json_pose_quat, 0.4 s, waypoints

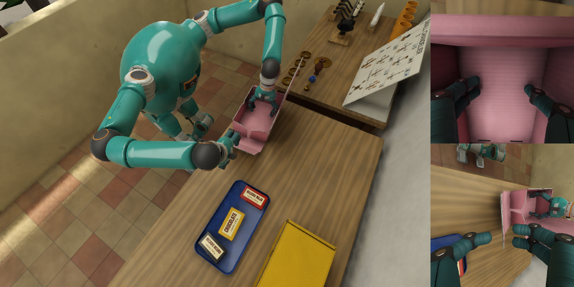R 530 -267 144, -4 62 -78, -6 78 62, 30, tips 0 -24 129, 12 23 130, -12 22 130. L 516 48 19, -1 0 -100, 100 4 -1, 75, tips 0 46 145, 12 -46 146, -12 -46 146. Base. Camera 715 -604 785, -32 43 -84, 85 52 -6
{"right": {"position": [0.530, -0.267, 0.144], "rotation": [0.007, 0.036, -0.943, -0.331], "gripper": 0.030, "thumb": [0.000, -0.024, 0.129], "index": [0.012, 0.023, 0.130], "middle": [-0.012, 0.022, 0.130]}, "left": {"position": [0.516, 0.048, 0.019], "rotation": [0.002, -0.691, -0.723, 0.003], "gripper": 0.075, "thumb": [0.000, 0.046, 0.145], "index": [0.012, -0.046, 0.146], "middle": [-0.012, -0.046, 0.146]}, "base": [0.000, 0.000, 0.000]}

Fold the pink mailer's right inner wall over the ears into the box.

{"right": {"position": [0.532, -0.279, 0.070], "rotation": [0.012, 0.034, -0.919, -0.393], "middle": [-0.012, 0.023, 0.130]}, "left": {"position": [0.516, 0.048, 0.009], "rotation": [0.003, -0.690, -0.723, 0.000], "gripper": 0.074, "thumb": [0.000, 0.046, 0.146], "index": [0.012, -0.043, 0.147], "middle": [-0.012, -0.045, 0.147]}}
